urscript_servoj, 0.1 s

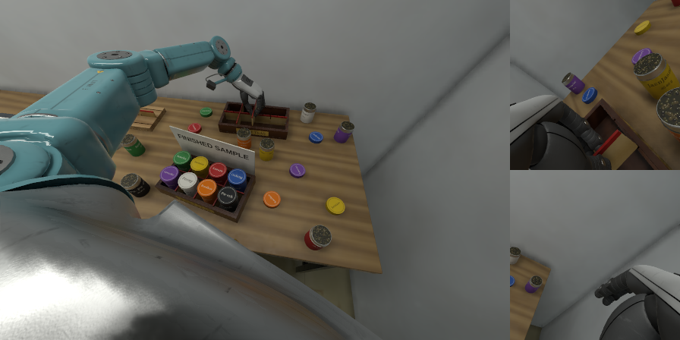R joints 120 31 -60 102 82 -114 66, 452 -137 455, 0 0 -100, 100 0 0, 96, tips 15 -12 123, 21 106 124, 4 106 125. L joints 84 47 -86 54 127 -65 -79, 589 325 81, 5 -6 -100, -31 95 -7, 0, tips 15 -41 124, 21 -54 125, 4 -53 125. Torso joints 307. Base. Head 31 57. Camera 128 37 509, 47 29 -84, 52 -85 0
servoj([2.0936, 0.5408, -1.0492, 1.7772, 1.4290, -1.9915, 1.1499]) # right
rq_move(0) # right
set_thumb([0.015, -0.012, 0.123]) # right
set_index([0.021, 0.106, 0.124]) # right
set_middle([0.004, 0.106, 0.125]) # right
servoj([1.4744, 0.8249, -1.5071, 0.9358, 2.2140, -1.1391, -1.3708]) # left
rq_move(255) # left
set_thumb([0.015, -0.041, 0.124]) # left
set_index([0.021, -0.054, 0.125]) # left
set_middle([0.004, -0.053, 0.125]) # left
set_torso([0.307])
set_base([0.000, 0.000, 0.0000])
set_head([0.5494, 0.9934])

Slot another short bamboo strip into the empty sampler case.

servoj([1.4772, 0.8186, -1.5119, 0.9319, 2.2075, -1.1400, -1.3646]) # left
set_thumb([0.016, -0.054, 0.119]) # left
set_index([0.020, -0.046, 0.123]) # left
set_middle([0.004, -0.048, 0.123]) # left
set_head([0.5507, 0.9915])
